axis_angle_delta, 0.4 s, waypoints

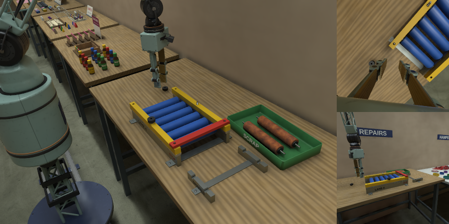R 595 -189 120, -1 -1 -100, -83 -55 1, 48. Base. Camera 71 -1301 715, 37 76 -54, 86 -49 -10

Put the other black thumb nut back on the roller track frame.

position: 4.3 6.0 -2.1; rotation: 0.02 -0.02 1.00 34.1
base: 0.0 0.0 0.0
